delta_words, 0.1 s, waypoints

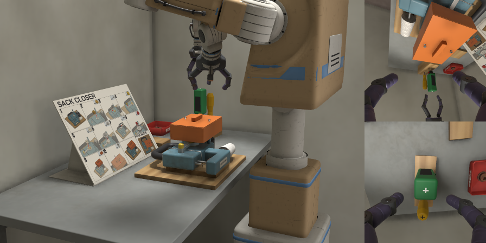R 77 267 1904, 0 100 0, -85 0 53, 62, tips 0 -40 146, 0 39 147. L 91 225 1471, 2 76 64, -100 0 4, 80, tips 0 49 146, 0 -48 147. Base. Camera 512, 0 23 97, 100 0 0

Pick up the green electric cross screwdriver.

R left 1 down 28 close 1t500500500 L right 0 tipaway 0 open 1t500501500i500500500 B500500500
